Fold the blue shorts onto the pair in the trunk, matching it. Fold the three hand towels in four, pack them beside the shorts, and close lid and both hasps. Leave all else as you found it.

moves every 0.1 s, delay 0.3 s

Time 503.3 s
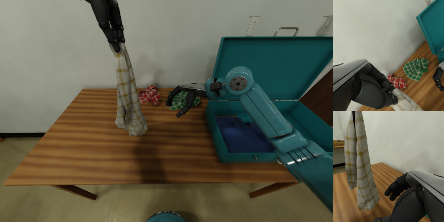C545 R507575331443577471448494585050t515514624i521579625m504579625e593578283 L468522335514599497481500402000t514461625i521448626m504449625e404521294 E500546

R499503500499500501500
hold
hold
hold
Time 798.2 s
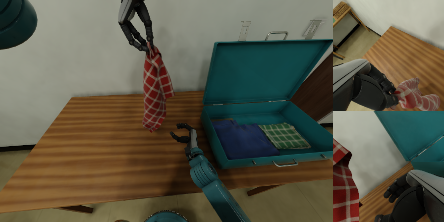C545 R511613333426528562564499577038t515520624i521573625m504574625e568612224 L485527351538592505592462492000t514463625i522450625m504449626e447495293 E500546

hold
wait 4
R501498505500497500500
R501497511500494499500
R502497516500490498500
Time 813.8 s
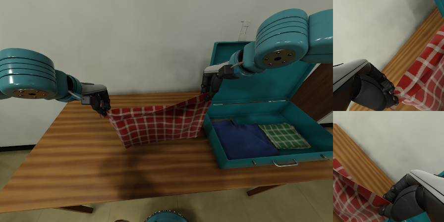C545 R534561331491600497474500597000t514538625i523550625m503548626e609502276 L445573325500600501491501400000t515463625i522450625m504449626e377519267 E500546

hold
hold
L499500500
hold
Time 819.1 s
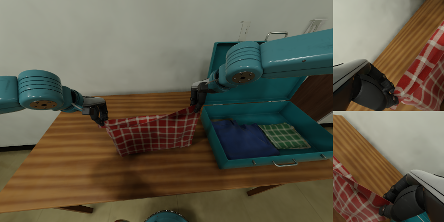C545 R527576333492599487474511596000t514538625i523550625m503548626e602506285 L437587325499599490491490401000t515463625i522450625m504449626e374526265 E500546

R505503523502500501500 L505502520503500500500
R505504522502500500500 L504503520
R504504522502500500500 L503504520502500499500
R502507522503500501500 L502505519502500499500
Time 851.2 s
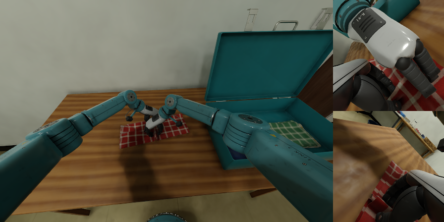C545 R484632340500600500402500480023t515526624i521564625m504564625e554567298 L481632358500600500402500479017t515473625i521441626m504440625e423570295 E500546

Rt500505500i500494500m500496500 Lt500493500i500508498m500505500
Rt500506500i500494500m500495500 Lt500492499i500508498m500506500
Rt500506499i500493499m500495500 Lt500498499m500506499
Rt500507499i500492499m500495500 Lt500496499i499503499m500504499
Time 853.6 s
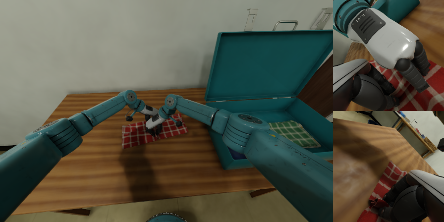C545 R484632340500600500402500480001t514535624i521550625m504553625e554567298 L481632358500600500402500480001t515466625i521450625m504449625e423570295 E500546

L499503500
hold
hold
L499504500
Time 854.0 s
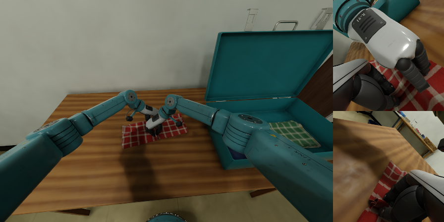C545 R484632340500600500402500480001t514535624i521550625m504553625e554567298 L481632358500600500402500479001t515466625i521450625m504449625e423570295 E500546

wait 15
R501498501 L499499500
R500493500 L500494500
R499486500 L500487501
R498481499500499500500 L501481500
R498480500 L501479500
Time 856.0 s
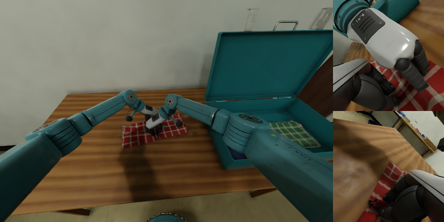C545 R484631340500600500402500480001t514535624i521551625m504553625e554567298 L481631357500600500402500480001t515466625i521450625m504449625e423570295 E500546

R499480500 L500480500
R500480499499501500500 L501480499
R500480499 L501480499500501500500
R499480498500501500500 L501481498500502500500
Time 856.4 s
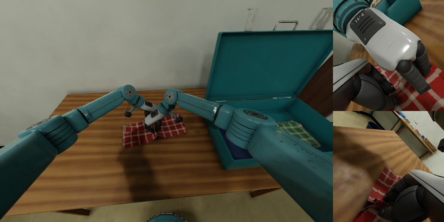C545 R483624340500600500402500479001t514535624i521551625m504553625e556564299 L481624357500600500402500479001t515466625i521450625m504449625e420567295 E500546

R500481498500502500500 L501481498
R500482498 L501482498499501500500
R500485497e506490503 L501484498
R500488498500501500500 L500488498500501500500
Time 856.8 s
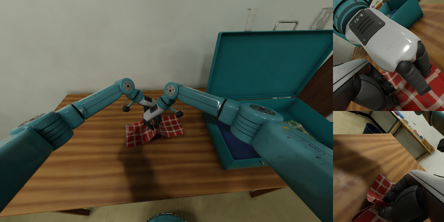C545 R483615339500600500402500481001t514535624i521551625m504553625e559560301 L481616357500600500402500481001t515466625i521450625m504449625e418564296 E500546

R500491499 L500491499
hold
hold
hold
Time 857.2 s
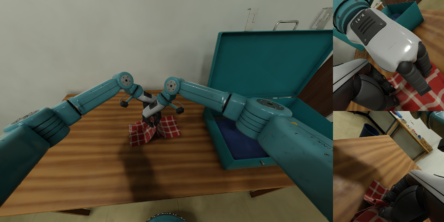C545 R483609338500600500402500483001t514535624i521551625m504553625e562557302 L482609356500600500402500482001t515466625i521450625m504449625e417561296 E500546

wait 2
R500494498 L500495498500501500500
R500488496500501500500 L501488496
R500482494 L501481495500502500500e495489501
R501478493500502500500 L502477494e495487502
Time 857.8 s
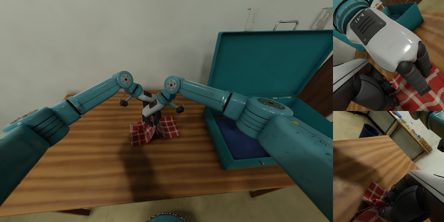C545 R483608338500600500402500483001t514535624i521551625m504553625e562556302 L482608356500600500402500482001t515466625i521450625m504449625e417561297 E500546

R501475493500502500500 L502475493500502500500e495488502
R500476492500502500500 L502476492499502500500e495490501
R500476492499502500500 L501476493499502499500
R500476492499502500500 L502475493500503500500
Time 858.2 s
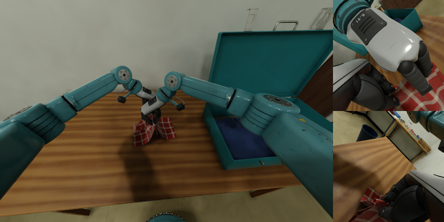C545 R483602336500600500401500484001t514535624i521551625m504553625e565553303 L482602354500600500401500485001t515466625i521450625m504449625e415558297 E500546

R500475492500502500500 L502475492500503500500
R500475492500502500500 L502475492
R500475493 L501475493500502500500
R500476493499502500500e505486500 L501476493500502500500
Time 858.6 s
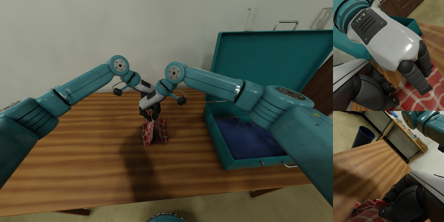C545 R483591333500600500401500487001t514535624i521551625m504553625e568548303 L483591351500600500401500488001t515466625i521450625m504449625e413553297 E500546

R500475492e505484500 L501475493500502500500
R500475492500502500500 L502475492499502500500
R500475492500502500500 L502475492499502500500
R500476493500502500500 L502476493500502500500
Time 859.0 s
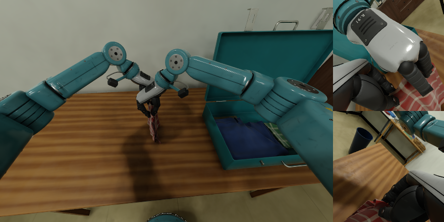C545 R483581329500600500400500490001t514535624i521551625m504552625e570542304 L484581348500600500400500491001t515466625i521450625m504449625e412549298 E500546

R500476492500502500500 L501475493500502500500
R500475492500502500500 L501476493500502500500
R500477493 L501478493500502500500e500486501
R500481494500501500500 L501481494500502500500
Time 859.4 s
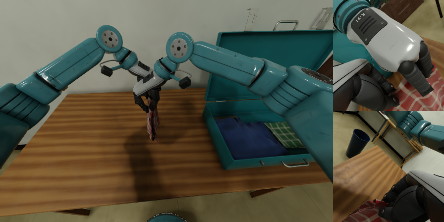C545 R483570326500600500400500493001t514535624i521551625m504552625e571536304 L484570344500600500400500493001t515466625i521450625m504449625e412544299 E500546

R500486495500501500500 L500485496
R500489496 L500489497
R500494498500501500500 L501494498
hold
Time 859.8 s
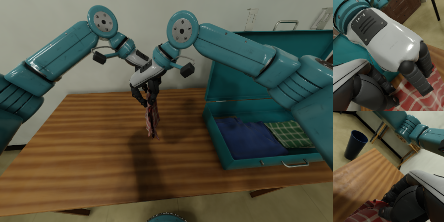C545 R483561323500600500400500495001t514535624i521551625m504553625e572531303 L485561341500600500400500496001t515466625i521450625m504449625e412539299 E500546

L500500500
hold
hold
hold
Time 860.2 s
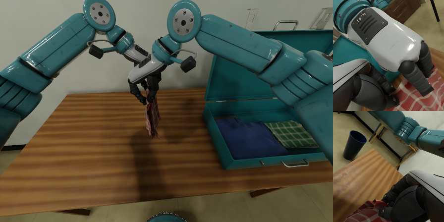C545 R483558322500600500400500497001t514535624i521551625m504553625e572530303 L485558340500600500400500497001t515466625i521450625m504449625e412538299 E500546

hold
hold
hold
hold
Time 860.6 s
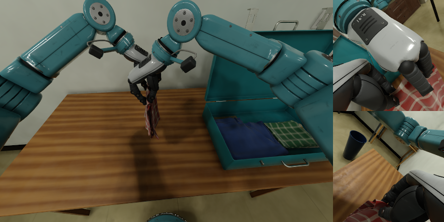C545 R483558322500600500400500497001t514535624i521551625m504553625e572530303 L485558340500600500400500497001t515466625i521450625m504449625e412538299 E500546

B500499500
B500494500
B500487501
B500480502
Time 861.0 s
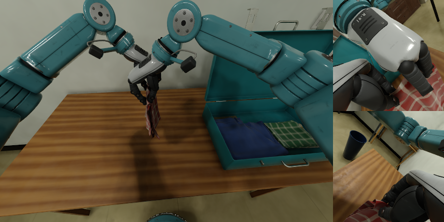C545 R483558322500600500400500497001t514535624i521551625m504553625e572530303 L485558340500600500400500497001t515466625i521450625m504449625e412538299 E500546

B500474502
B500467502
B501461503
B501456504
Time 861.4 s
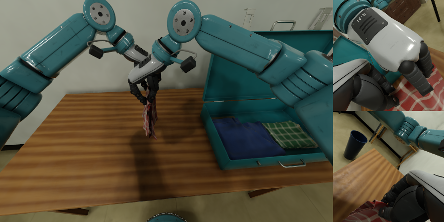C545 R483558322500600500400500497001t514535624i521551625m504553625e572530303 L485558340500600500400500497001t515466625i521450625m504449625e412538299 E500546

B500451504
B500446504
B500442504
B501438504
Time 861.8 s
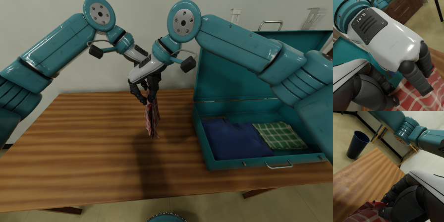C545 R483558322500600500400500497001t514535624i521551625m504553625e572530303 L485558340500600500400500497001t515466625i521450625m504449625e412538299 E500546

B501435505
B501432505
B501430505
B501429505
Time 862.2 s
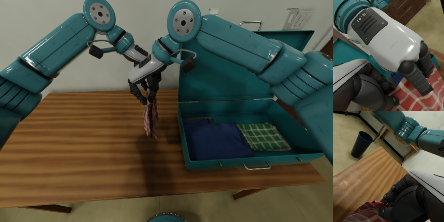C545 R483558322500600500400500497001t514535624i521551625m504553625e572530303 L485558340500600500400500497001t515466625i521450625m504449625e412538299 E500546

B500428506
B500427506
B501428505
B501429505
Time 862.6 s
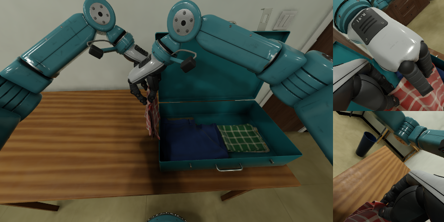C545 R483558322500600500400500497001t514535624i521551625m504553625e572530303 L485558340500600500400500497001t515466625i521450625m504449625e412538299 E500546

B501431505
B501433505
B501436505
B500439505
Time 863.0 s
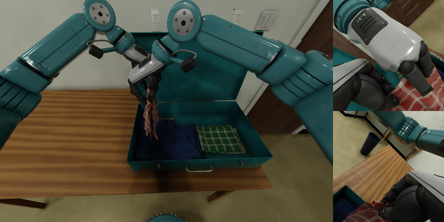C545 R483558322500600500400500497001t514535624i521551625m504553625e572530303 L485558340500600500400500497001t515466625i521450625m504449625e412538299 E500546

B500443504
B500447504
B501452504
B501458503
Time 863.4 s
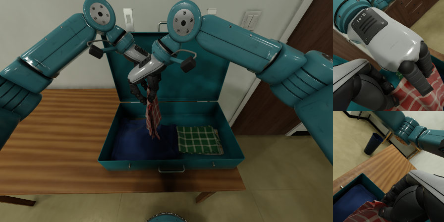C545 R483558322500600500400500497001t514535624i521551625m504553625e572530303 L485558340500600500400500497001t515466625i521450625m504449625e412538299 E500546

B500464502
B500470502
B500476502
B500483502
